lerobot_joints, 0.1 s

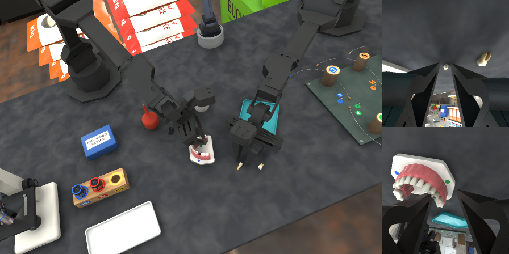R joints 35 24 102 30 34 -80, 433 -138 21, 15 45 -88, -99 -1 -17, 38. L joints 48 63 33 1 49 -2, 536 -57 15, 38 -43 -82, 76 65 0, 19. Camera 824 -175 663, -56 1 -83, 22 97 -13
{"right_j1.pos": 35.0, "right_j2.pos": 24.0, "right_j3.pos": 102.3, "right_j4.pos": 30.4, "right_j5.pos": 34.2, "right_j6.pos": -80.4, "right_grip.pos": 58, "left_j1.pos": 47.7, "left_j2.pos": 62.9, "left_j3.pos": 32.6, "left_j4.pos": 1.1, "left_j5.pos": 49.4, "left_j6.pos": -2.1, "left_grip.pos": 29}

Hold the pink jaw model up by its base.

{"right_j1.pos": 35.0, "right_j2.pos": 24.1, "right_j3.pos": 102.3, "right_j4.pos": 30.5, "right_j5.pos": 34.1, "right_j6.pos": -80.4, "right_grip.pos": 58, "left_j1.pos": 47.7, "left_j2.pos": 63.0, "left_j3.pos": 32.6, "left_j4.pos": 1.1, "left_j5.pos": 49.4, "left_j6.pos": -2.1, "left_grip.pos": 29}
